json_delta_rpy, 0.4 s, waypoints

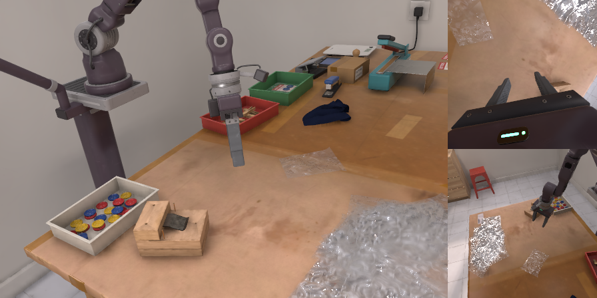R 518 0 105, 18 -15 -97, 63 -74 23, 62. Camera 982 -609 529, -56 68 -46, 80 59 -11

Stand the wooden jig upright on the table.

{"arm": {"position": {"x": -27.8, "y": -153.0, "z": -2.9}, "rotation": {"roll": 6.5, "pitch": 7.5, "yaw": -7.5}, "grip": 1.00}}
